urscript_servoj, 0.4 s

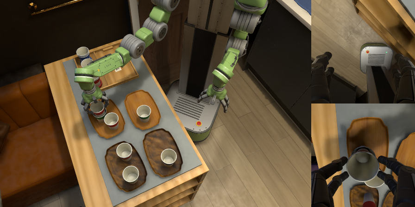R joints 15 31 50 28 127 139 -32, 624 -341 937, 0 0 -100, -81 59 0, 62, tips 18 -39 147, 18 39 146, -18 38 147, -18 -40 146. L joints -1 -60 88 88 112 158 -157, 337 193 896, 0 0 -100, 0 -100 0, 126, tips 18 74 147, 18 -74 147, -18 -74 147, -18 74 147. Torso joints 675. Base. Camera 1089 238 2048, -46 -24 -85, -42 91 -2
servoj([0.2589, 0.5484, 0.8649, 0.4835, 2.2131, 2.4276, -0.5571]) # right
rq_move(129) # right
set_thumb([0.018, -0.039, 0.147]) # right
set_index([0.018, 0.039, 0.146]) # right
set_middle([-0.018, 0.038, 0.147]) # right
set_ring([-0.018, -0.040, 0.146]) # right
servoj([-0.0141, -1.0465, 1.5343, 1.5433, 1.9509, 2.7493, -2.7475]) # left
rq_move(0) # left
set_thumb([0.018, 0.074, 0.147]) # left
set_index([0.018, -0.074, 0.147]) # left
set_middle([-0.018, -0.074, 0.147]) # left
set_ring([-0.018, 0.074, 0.147]) # left
set_torso([0.675])
set_base([0.000, 0.000, 0.0000])

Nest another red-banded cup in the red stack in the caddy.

servoj([0.2960, 0.5462, 1.0685, 0.3560, 2.0859, 2.5914, -0.7212]) # right
rq_move(137) # right
set_thumb([0.018, -0.038, 0.147]) # right
set_index([0.018, 0.036, 0.146]) # right
set_middle([-0.018, 0.036, 0.146]) # right
set_ring([-0.018, -0.037, 0.146]) # right
servoj([-0.0149, -1.0463, 1.5348, 1.5427, 1.9504, 2.7496, -2.7471]) # left
set_base([0.000, 0.000, -0.0001])
